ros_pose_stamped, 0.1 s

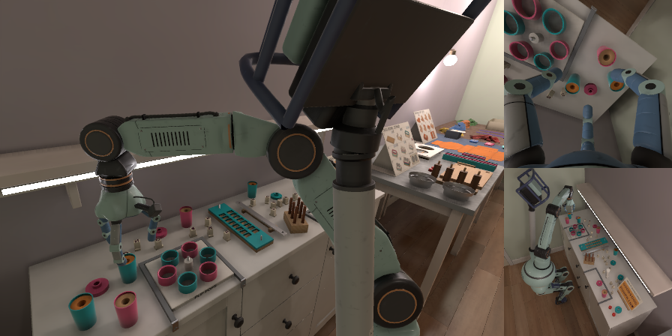R 374 412 180, 0 -1 -100, 1 100 -1, 80, tips 0 -51 146, 41 23 147, -41 23 147. Base. Camera -148 510 573, 70 -61 -38, -64 -76 5
pose: {position: {x: 0.3744, y: 0.4119, z: 0.1799}, orientation: {x: -0.005, y: -1.000, z: 0.003, w: 0.001}}
gripper: {position: 0.0801}
thumb: {thumb_x: 0.0000, thumb_y: -0.0509, thumb_z: 0.1465}
index: {index_x: 0.0405, index_y: 0.0231, index_z: 0.1466}
middle: {middle_x: -0.0405, middle_y: 0.0231, middle_z: 0.1466}
base: {forward: 0.0000, left: 0.0000, turn_left: 0.000}

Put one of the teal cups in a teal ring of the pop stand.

pose: {position: {x: 0.3813, y: 0.4583, z: 0.1514}, orientation: {x: -0.007, y: -1.000, z: -0.001, w: -0.001}}
gripper: {position: 0.0739}
thumb: {thumb_x: 0.0000, thumb_y: -0.0474, thumb_z: 0.1460}
index: {index_x: 0.0325, index_y: 0.0186, index_z: 0.1451}
middle: {middle_x: -0.0325, middle_y: 0.0186, middle_z: 0.1451}
base: {forward: 0.0000, left: 0.0003, turn_left: 0.000}
